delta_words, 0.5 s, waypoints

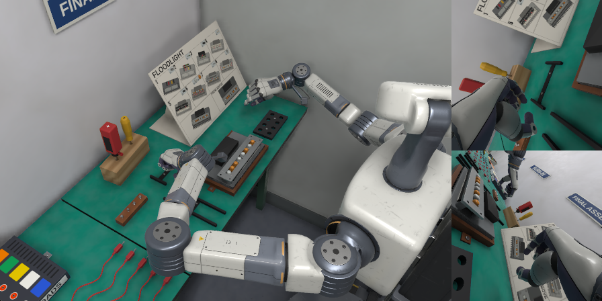R 97 966 1181, -67 74 8, -64 -53 -55, 15, tips 15 26 124, 15 68 125, 6 44 74, -10 40 66, -21 39 59. L -176 986 838, -35 94 -1, 44 15 -88, 9, tips 18 -30 107, 18 -64 108, 6 -44 74, -10 -40 66, -21 -39 60. Base. Camera 1068, 0 72 69, 100 0 0

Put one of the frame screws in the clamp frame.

R right 0 close 1t500500500i500500500m500500500l500500500 L left 105 down 25 near 48 tipnear 4 cw 14 tipleft 9 close 3t500499498i501505499m500500499r500500498l500500499
